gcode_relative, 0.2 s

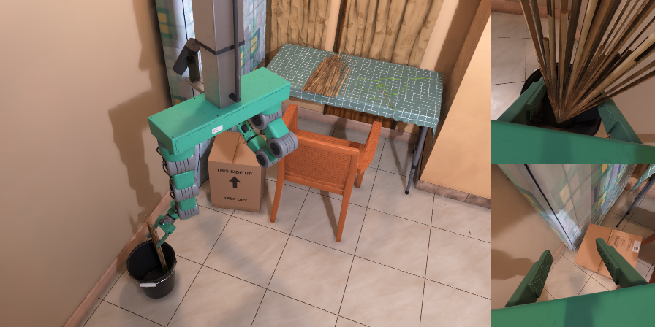R 469 -275 899, 68 -18 -71, -26 -97 0, 79. L 248 355 402, -7 83 -55, 100 8 0, 80. Base. Camera -1080 765 2217, 56 -46 -69, -64 -77 -1

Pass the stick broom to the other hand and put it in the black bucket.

T2 G91 G1 X-1.9 Y19.7 Z-11.8 A-3.1 B-0.2 C0.0 S70.5
